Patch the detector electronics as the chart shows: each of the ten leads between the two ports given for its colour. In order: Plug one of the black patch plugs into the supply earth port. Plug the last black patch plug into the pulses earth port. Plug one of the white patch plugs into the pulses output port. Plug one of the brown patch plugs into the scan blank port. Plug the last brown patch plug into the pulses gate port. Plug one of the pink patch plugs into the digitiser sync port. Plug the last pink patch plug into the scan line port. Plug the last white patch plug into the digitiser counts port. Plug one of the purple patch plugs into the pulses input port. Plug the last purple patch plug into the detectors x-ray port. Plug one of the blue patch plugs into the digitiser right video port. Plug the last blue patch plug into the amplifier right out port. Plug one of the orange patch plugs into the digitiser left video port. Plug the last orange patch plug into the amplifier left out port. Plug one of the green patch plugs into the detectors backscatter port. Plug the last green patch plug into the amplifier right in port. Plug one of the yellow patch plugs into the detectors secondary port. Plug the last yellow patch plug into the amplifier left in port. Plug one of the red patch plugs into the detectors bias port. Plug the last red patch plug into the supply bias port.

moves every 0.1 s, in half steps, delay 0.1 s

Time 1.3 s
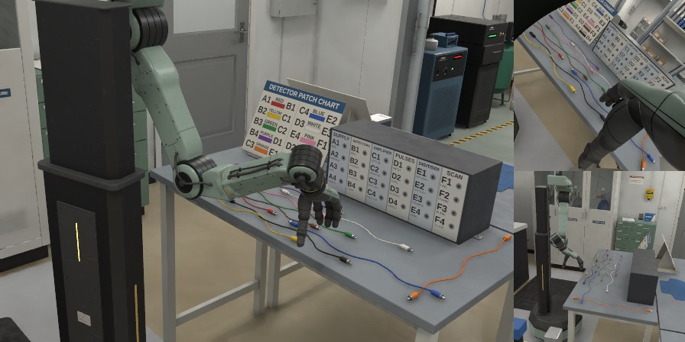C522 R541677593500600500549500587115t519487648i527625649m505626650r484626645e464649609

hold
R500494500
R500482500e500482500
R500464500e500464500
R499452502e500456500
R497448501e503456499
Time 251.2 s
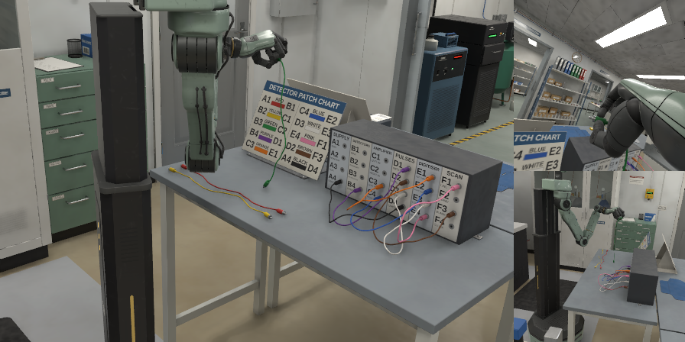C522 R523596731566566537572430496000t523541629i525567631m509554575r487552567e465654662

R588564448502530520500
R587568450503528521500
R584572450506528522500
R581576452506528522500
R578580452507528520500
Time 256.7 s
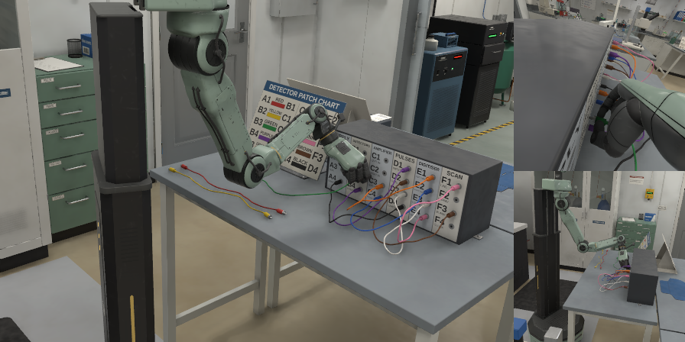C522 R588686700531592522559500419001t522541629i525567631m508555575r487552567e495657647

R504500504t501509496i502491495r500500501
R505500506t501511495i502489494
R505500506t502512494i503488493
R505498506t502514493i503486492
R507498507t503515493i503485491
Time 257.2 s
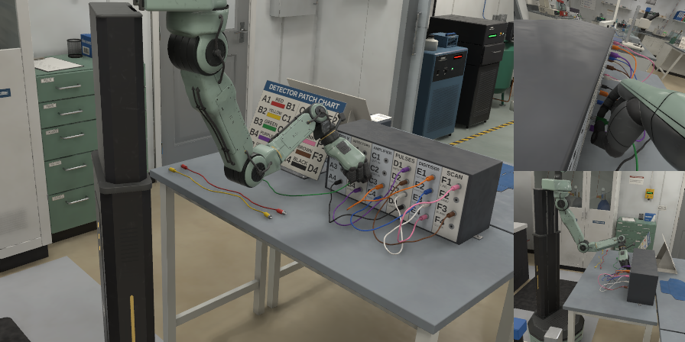C522 R588685701531592523559500419000t521541629i525567631m508555575r486552567e496656648

R508500509t503517492i501483490
R508500509
R511500509
R512500511t504516492i503483489
R512500513
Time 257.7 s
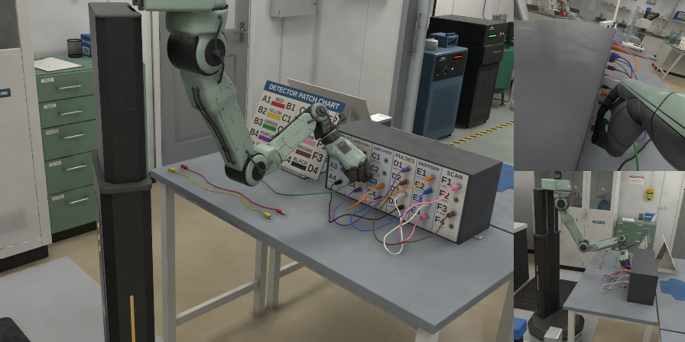C522 R589685702531592522559500419000t520542629i525567632m508555575r486552568e496656648

R513500515
R513500512
R509498510
hold
hold
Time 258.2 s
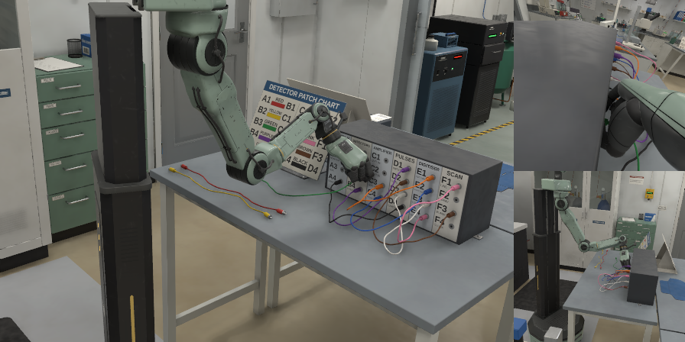C522 R590685703531592522559500419000t519542628i525567632m508555575r486552568e497655649

hold
hold
hold
hold
hold
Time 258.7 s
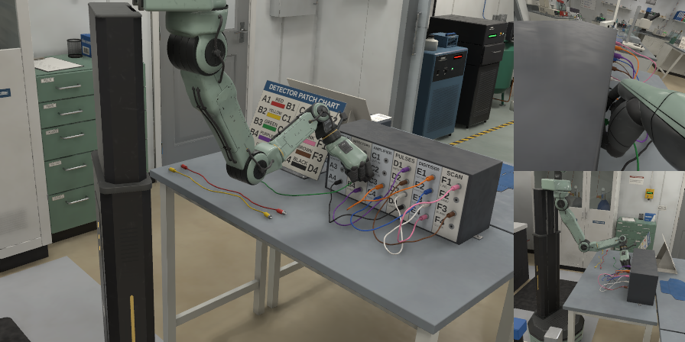C522 R590685703531592522559500419000t519542628i525567632m508555575r486552568e497655649

hold
hold
hold
hold
hold
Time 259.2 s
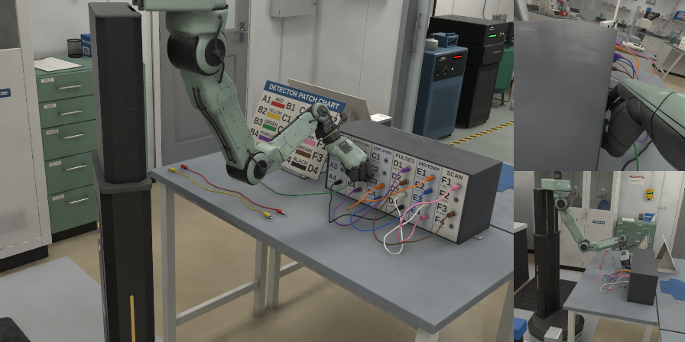C522 R590685703531592522559500419000t519542628i525567632m508555575r486552568e497655649

hold
hold
hold
hold
hold
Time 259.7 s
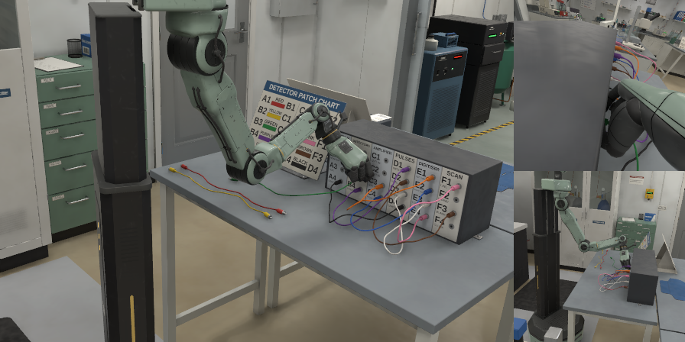C522 R590685703531592522559500419000t519542628i525567632m508555575r486552568e497655649

hold
hold
hold
hold
hold
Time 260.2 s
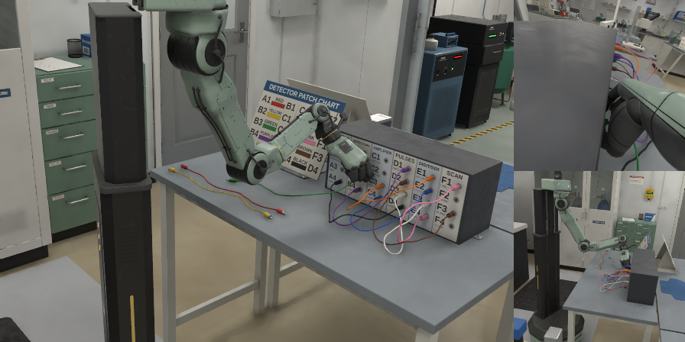C522 R590685703531592522559500419000t519542628i525567632m508555575r486552568e497655649

hold
hold
hold
hold
hold
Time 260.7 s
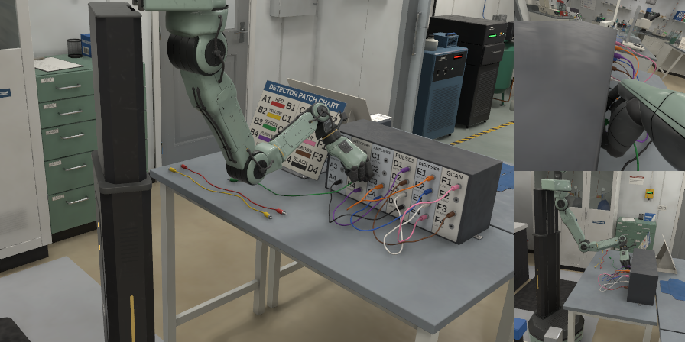C522 R590685703531592522559500419000t519542628i525567632m508555575r486552568e497655649

hold
hold
hold
hold
hold
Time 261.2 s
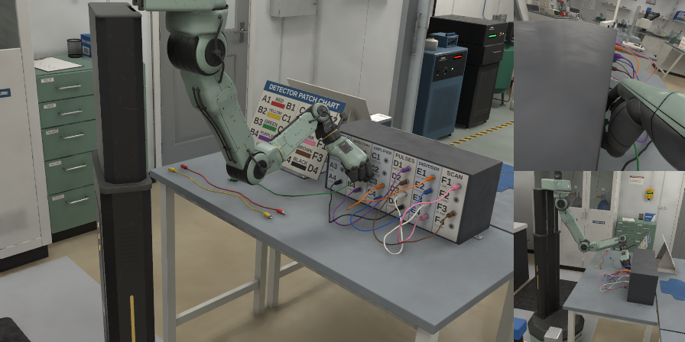C522 R590685703531592522559500419000t519542628i525567632m508555575r486552568e497655649

hold
hold
hold
hold
hold
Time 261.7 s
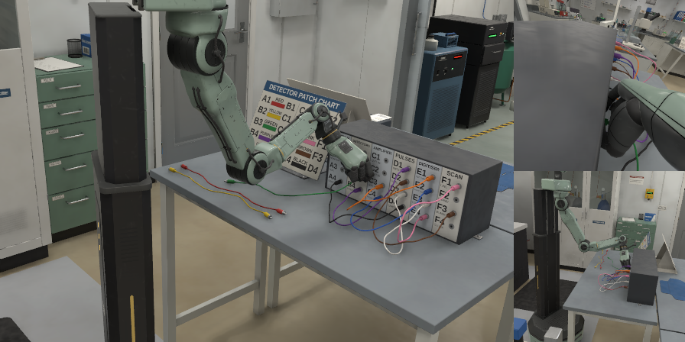C522 R590685703531592522559500419000t519542628i525567632m508555575r486552568e497655649

hold
hold
hold
hold
hold
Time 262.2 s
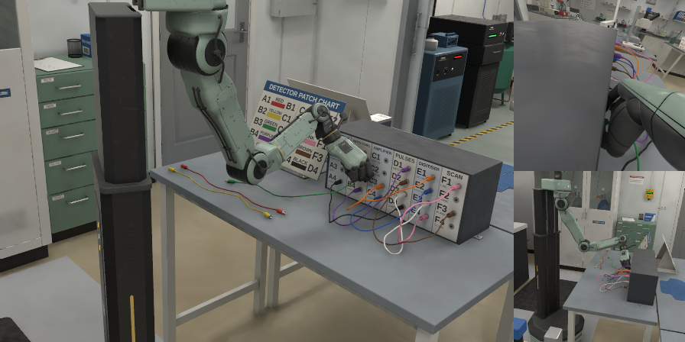C522 R590685703531592522559500419000t519542628i525567632m508555575r486552568e497655649

hold
hold
hold
hold
hold
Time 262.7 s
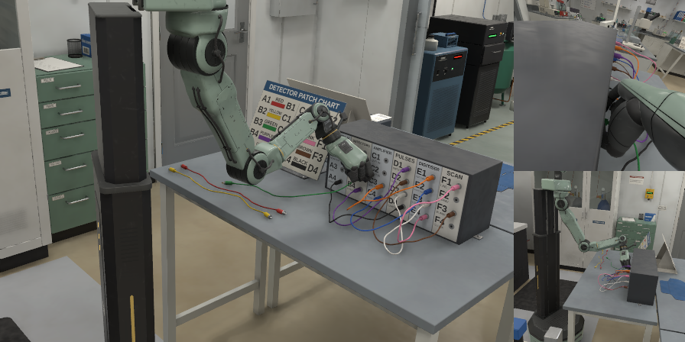C522 R590685703531592522559500419000t519542628i525567632m508555575r486552568e497655649

hold
hold
hold
hold
hold
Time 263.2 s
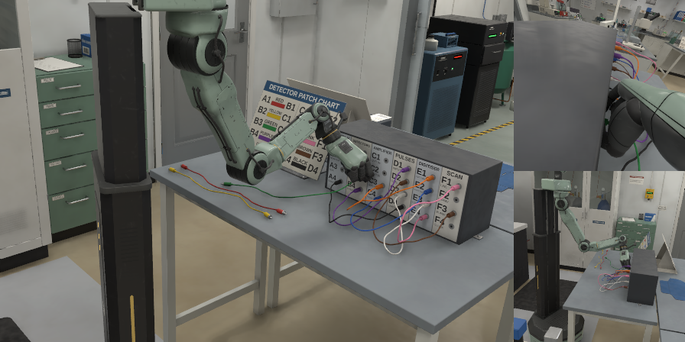C522 R590685703531592522559500419000t519542628i525567632m508555575r486552568e497655649

hold
hold
hold
hold
hold
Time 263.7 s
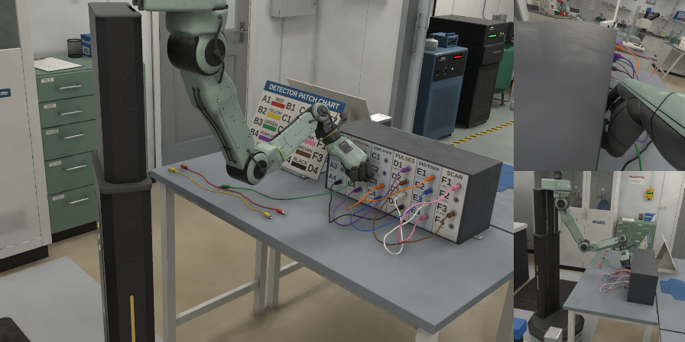C522 R590685703531592522559500419000t519542628i525567632m508555575r486552568e497655649

hold
hold
hold
hold
hold
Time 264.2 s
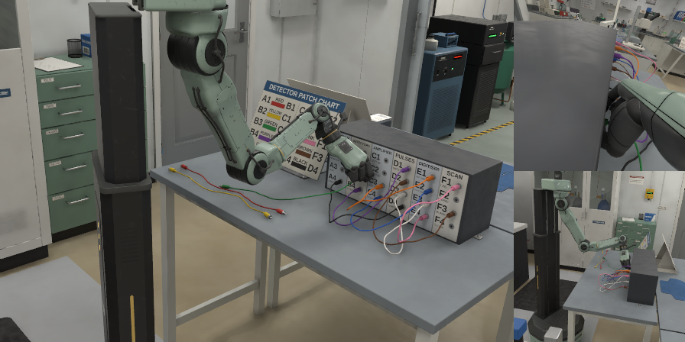C522 R590685703531592522559500419000t519542628i525567632m508555575r486552568e497655649

Rt505515492i502484490
R504498504t503507497i501492496
R499496499t500499500i499500500
R486480496500490500500i500501500
R471466494499476501500i500501500
R442468498500460500500t499498500i500500499
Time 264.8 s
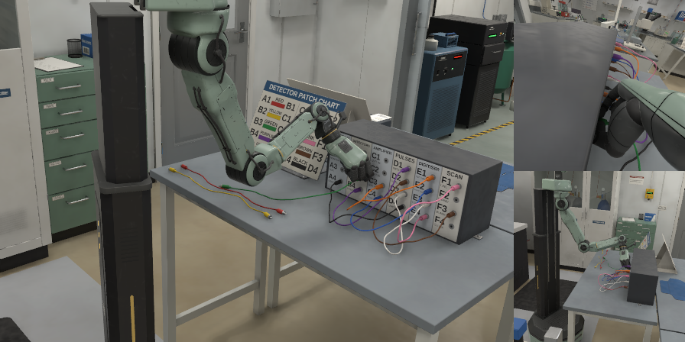C522 R589684702530592524561500421001t520542628i525569633m508555575r486552568e496656648

R420480504500446500500t501497500i499504499m500499504r500498503
R407494510500440500500t502493501i499508499m500499507r500497507
R400502514501438501500t502491502i498510499r500497508
R397508517501436501500t502493501m499500507r500498508
R396510518503438500500t501498499m499500507
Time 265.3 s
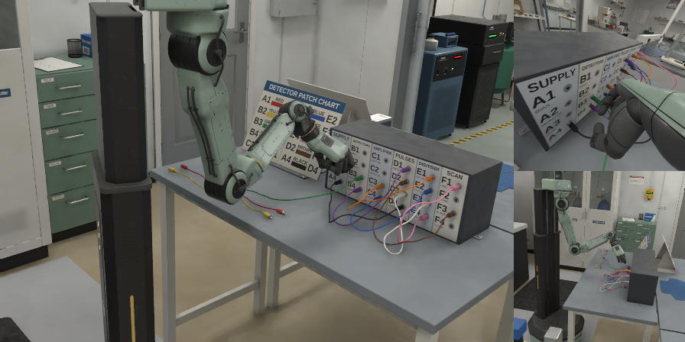C522 R567679705515592535592500460011t521535629i524576631m508553581r487549574e481665632

R391512519503440500500t501501499m500499506r500500503
R390514520501440501500m500499504
R393516521501440501500r500500501
R394518522501440501500
R394518522503440503500
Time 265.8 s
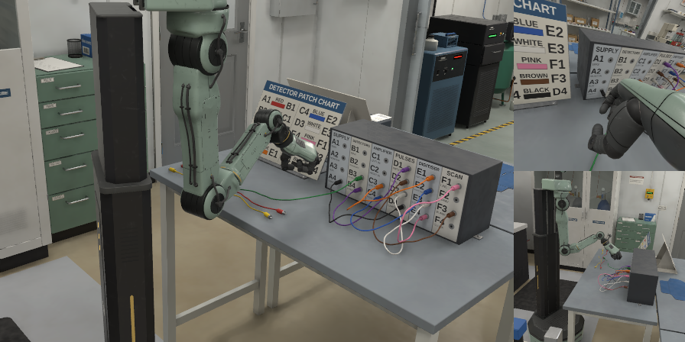C522 R536682710494592538599500516014t522533629i523580631m508552589r487549579e467668615

R392520523503438503500
R394522522503438503500
R394522522503438503500
R398524524501438501500
R405528523500438503500
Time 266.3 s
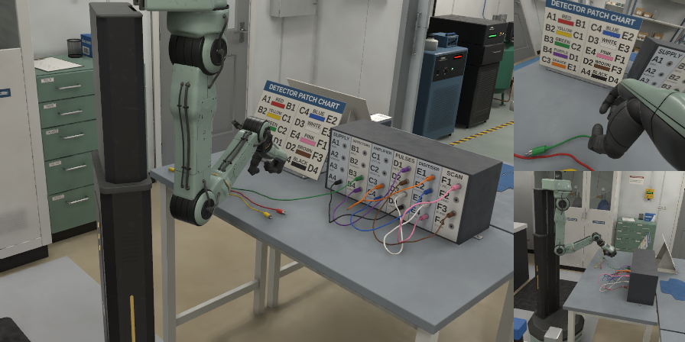C522 R506688716473592529573500568014t522533629i523580631m508552589r487548579e462668606

R424530520501446504500
R447528515501458504500
R470518508500476503500
R490508501501492501500
R499502499501498501500
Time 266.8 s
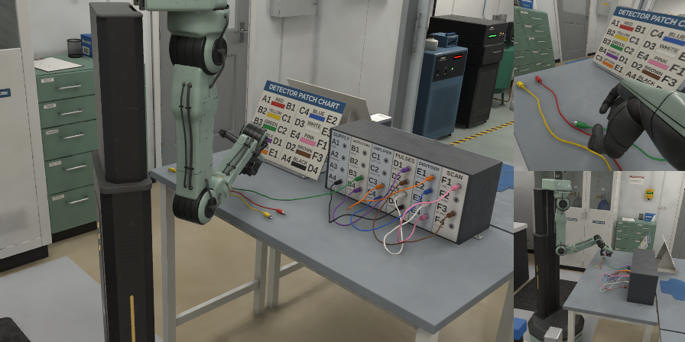C522 R487694720463592515538501592014t522533629i523580631m508552589r487548579e463668608

hold
hold
R491508505
R480518507500498500500
R471528510501496501500
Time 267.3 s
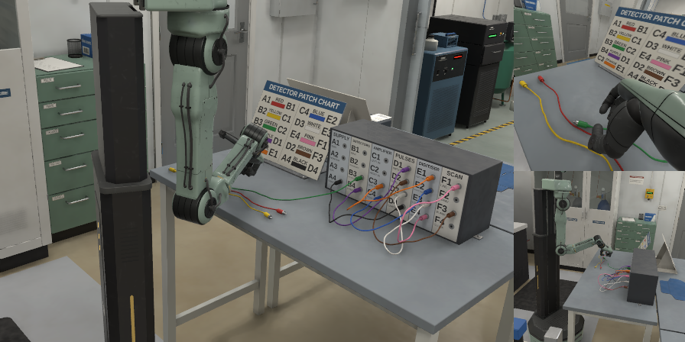C522 R486695720462591515537500593014t522533629i523580631m508552589r487548579e463668608

R465534512501494501500
R471536510
R484536506500498500500
R494530502
R497520500
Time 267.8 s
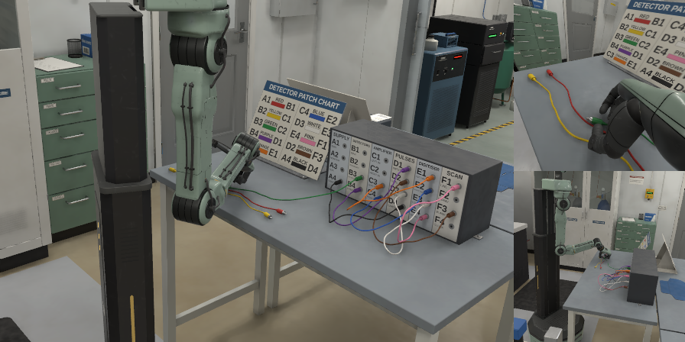C522 R479704722461591513534501594014t522533629i523580631m508552589r487548579e463668606

R499510499
hold
hold
Rt500502500i500497500
Rt500505500i501495500
Ri501495500
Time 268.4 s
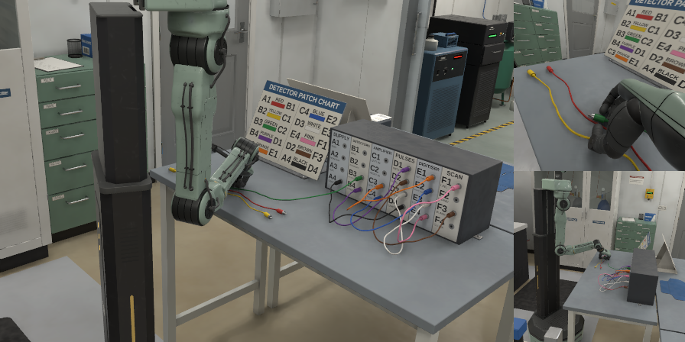C522 R478707722461591513534500594013t522534629i523579631m508552589r487548579e462668606

Ri501495500
Ri500495500
Rt500501500i500495500
Rt500502500i500495500
Rt500503500i501495500
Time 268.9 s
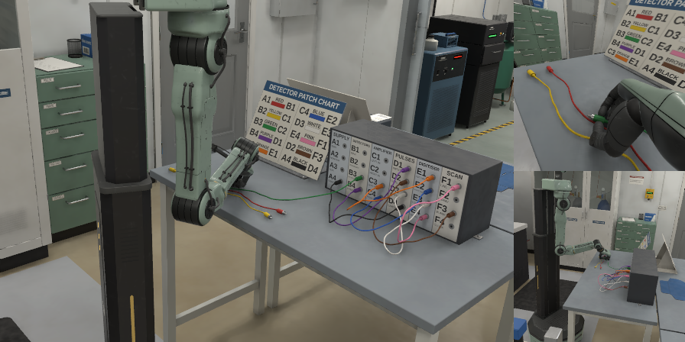C522 R478707722461591513534500594004t522538629i524571631m508552589r487548579e462668606

Rt500504500i500497500
Rt500501499i500498499
R500502500t500505498i501494497m500500498r500500498
Rt501508496i502491495m500500496r500500496
Rt501509496i502491495
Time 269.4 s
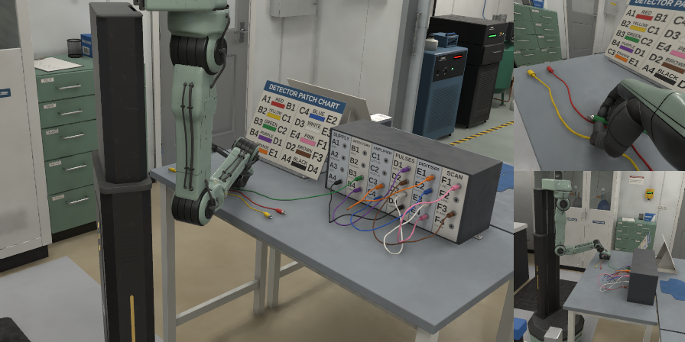C522 R478707722461591513534500594001t522540629i524568631m508552589r487548579e462668606

Rm500500496r500500496
Rm500500496r500500497
Rm500500496r500500497
Rm500500496r500501497
R503498500m500500496r500501497
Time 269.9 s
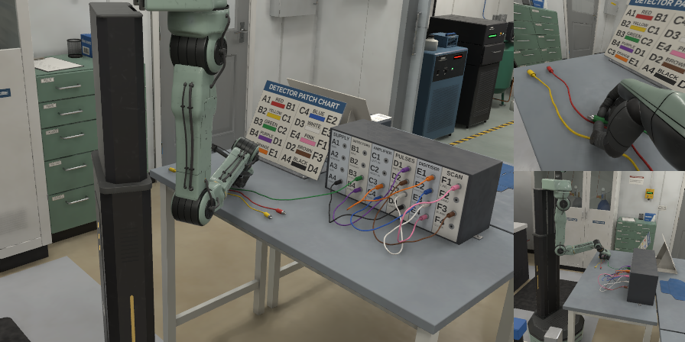C522 R478707722461591513534500594000t522540629i525567630m508552582r487548573e462668606

R507488499
R511476498t501509496m500501497r500501497
R516464497
R521456497
R523454496m500501499r500502499
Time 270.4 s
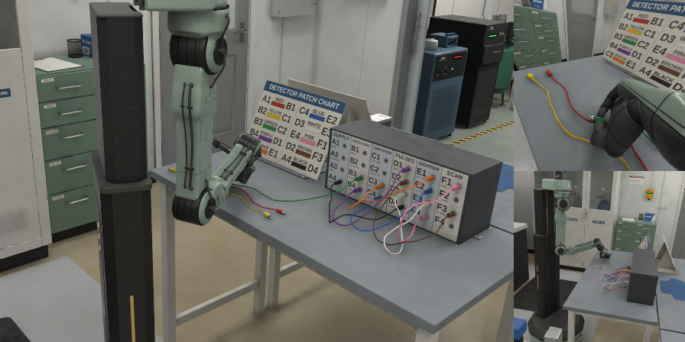C522 R481702722461591513534500594001t522540629i525567630m508553577r487550569e463668607

R519464497
R510482499
hold
R500498500
hold
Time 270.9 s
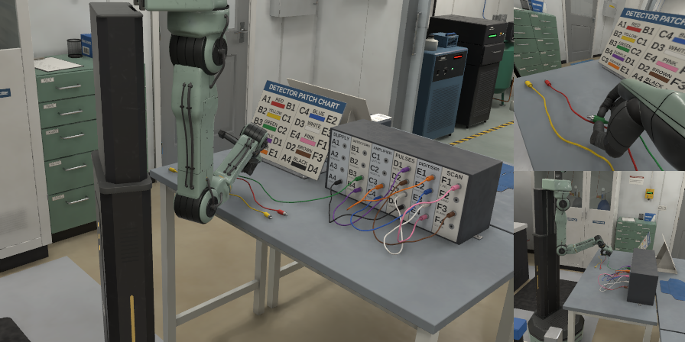C522 R485695721461591513534500594001t522540629i525567630m508554576r487552568e464668610

Rt501507497i501494498
R503498500t501506497i501495498
R506492500t501505498
R510486502i500496498
R511484503t501504498m500500501r500499501
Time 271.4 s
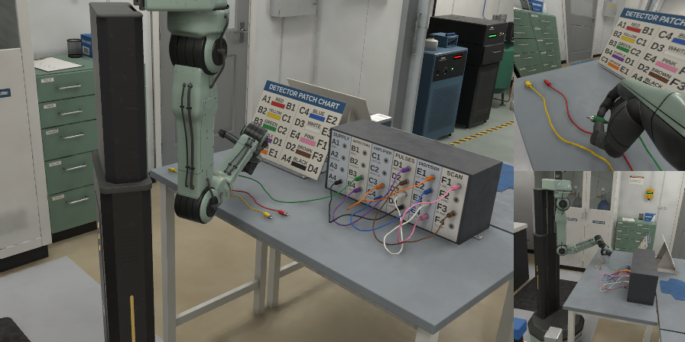C522 R485694721461591513534500594001t522540629i525567631m508554576r487552568e464668610

R513482502m500499501
R514480501i500497499m500499502r500499502
R511484501t500504499m500499503r500499502
R507490502r500499502
R504494502m500500502r500499502
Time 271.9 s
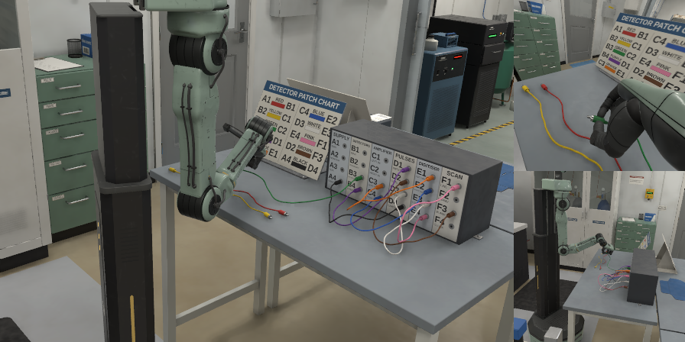C522 R489689722461591513534500594001t522540629i524567631m508553578r487551570e466668613

Rm500500502
Rt501503498
Rr500500501
R500490500t501505498i501495498m500500501
R501468499500504500500t501508497i502493496m500500499
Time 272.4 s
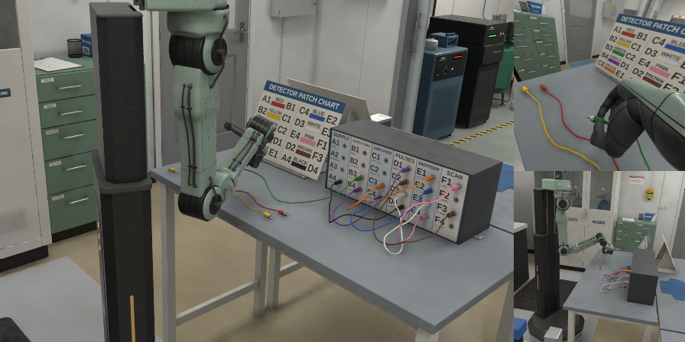C522 R489688722461591513534500594001t522540629i524567631m508553581r487550572e466668614

R512444492500516500500t501509496i502491495m500501497r500501498
R534428481500532500500m500500497r500501497
R556424469499546499500t501509496m500501497
R575436460499552499500m500501498r500501497
R588452457499556499500m500501498
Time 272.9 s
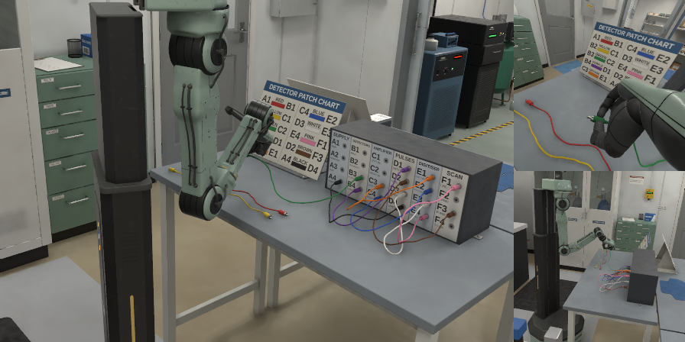C522 R497673718466591522554500584000t522541629i525566631m508553578r487551570e467668615

R593466454497556500500
R598474453497556500500
R599480452497556497500
R599486452497554497500
R602490452497554497500
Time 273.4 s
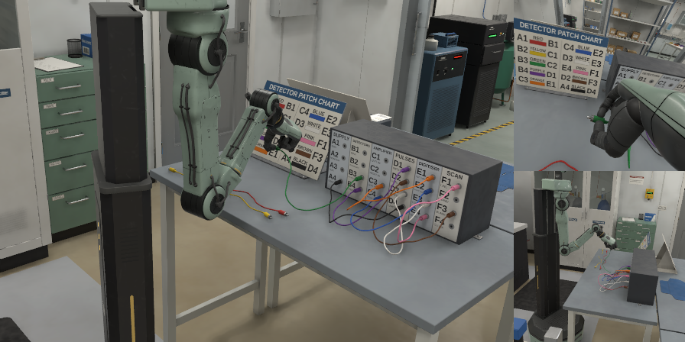C522 R523663706481592536589501545001t522541629i525566631m508554576r487552567e468668616

R602496452496554498500
R602498452497554500500
R603502454497554500500
R603504456496554498500
R603508456497554497500
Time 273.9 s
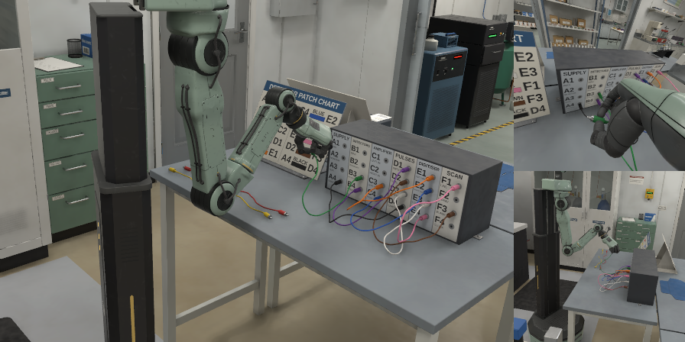C522 R552662694500592539600502496001t522541629i525566631m508554576r487552567e475667622

R603512459497556497500
R601516461496556498500
R601522466496558498500
R598530472497558500500
R589538483497552500500
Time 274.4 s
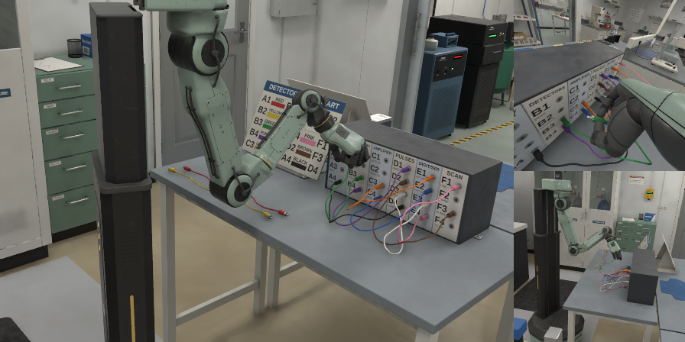C522 R581666683520593532584501446001t522541629i525566631m508554576r487552567e488663631

R573538494496544498500
R548532506497530500500
R526522509499514499500
R511510506499506499500
R503502503
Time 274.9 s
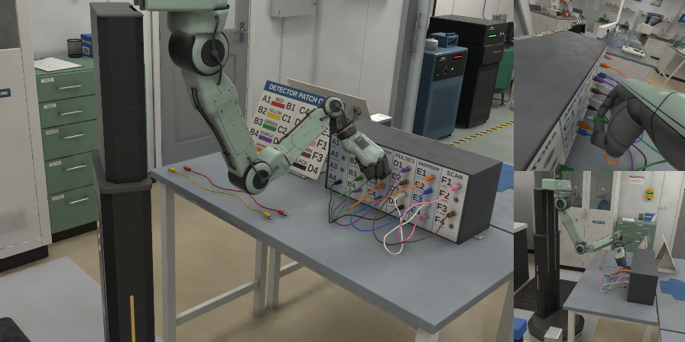C522 R598675681529593523561500421001t522541629i525566631m508554576r487552567e499658640

R501500501
hold
hold
hold
R504500502500502500500t502511495i502490494
R507500505499504501500t503516493i503485491
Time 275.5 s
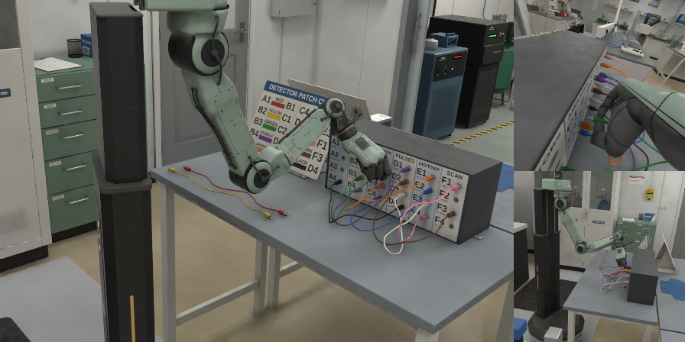C522 R598675682529593522561500420001t522541629i525566631m508554576r487552567e499657640

R508498506499504501500t503517492i503484490
R508500506
R509500508
R507500507
R505500506
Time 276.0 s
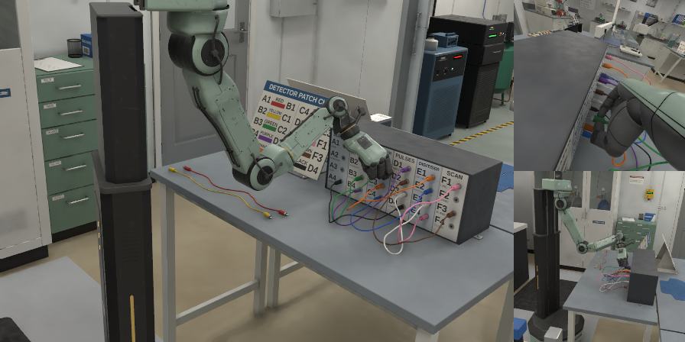C522 R601675683529593521559500419000t522541629i525566631m508554576r487552567e502656643

R505500506
R504498504
R504498504
R505500503
R505500506
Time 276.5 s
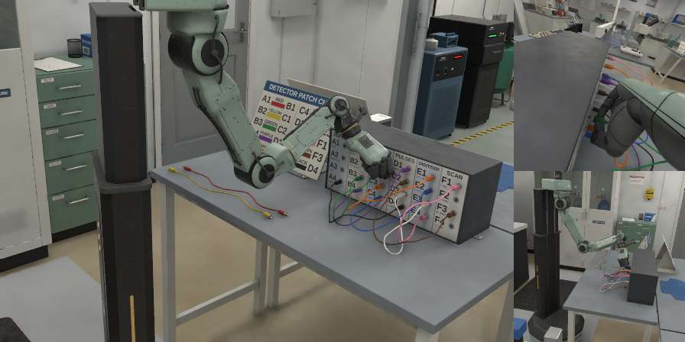C522 R602675684529593521559500419000t522541629i525566631m508554576r487552567e503655644

R505498506
R507498505
R508500506
R508498509
R509498510
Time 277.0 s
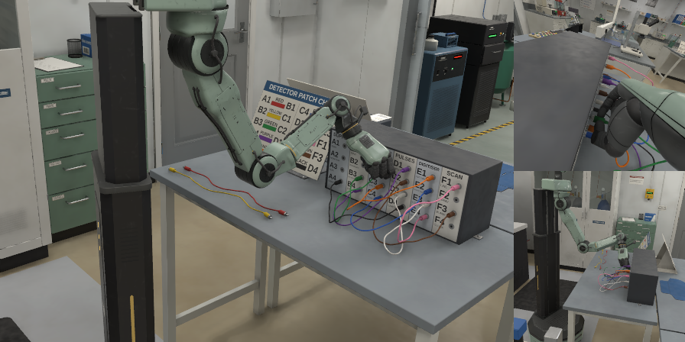C522 R602675685529593521559500419000t521541629i525567631m508554576r487552567e503654644

R511498512
R512498513
R512500513
R513500515
R513500515
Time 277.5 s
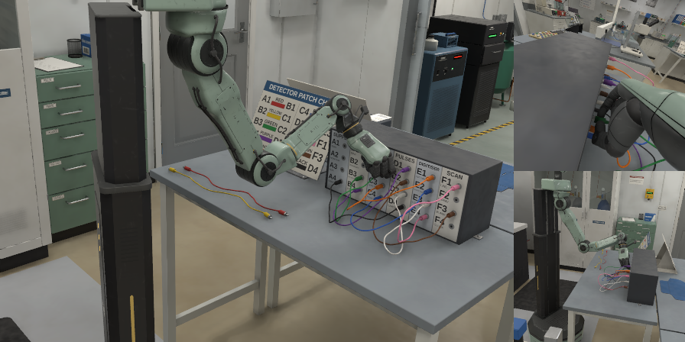C522 R603675686529593521558500419000t520542629i525567631m508554576r487552567e504654645

R511498512
hold
hold
R505498506t503508496i502491495
R497496500t501500500i500499500
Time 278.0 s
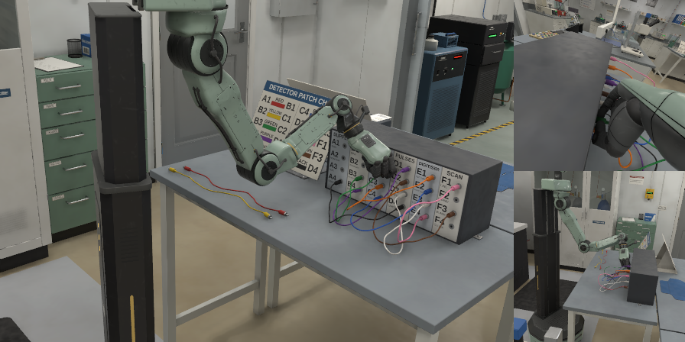C522 R604675686529593521558500419000t519542629i525567631m508554576r487552567e505654645

R483482499500490500500t500499500i500501500
R463470504500480500500
R430472517500470500500t499498500i500500499
R401486530500460500500t500497500i500502499m500499502r500499502
R392498538501458499500t501494500i499507499m500499506r500498506
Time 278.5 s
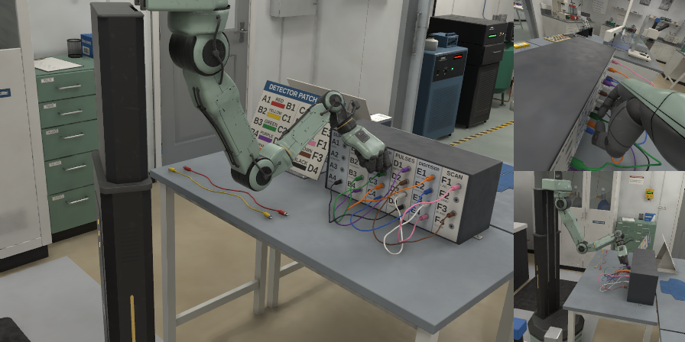C522 R595670688526593525569500428002t519541629i524568631m508554576r487552567e499657642

R391506540501460499500t502492501i499510499m500498509r500497508
R390510542501462501500m500499509r500498508
R391510543501462501500t502498500m500500507r500499506
R390512545501464501500r500500504
R390514545501464501500m500500502
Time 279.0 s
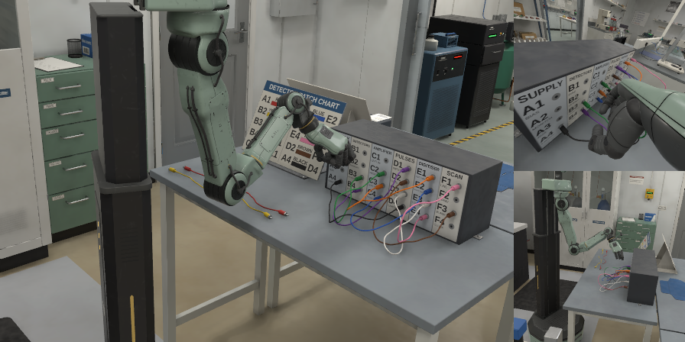C522 R565671699516593534591499459014t521532629i523579630m508552587r487548577e480665631

R390514545501464501500m500500501
R390514545501466501500m500500501
R391516543501466501500
R393518545503466503500
R391518546503466503500
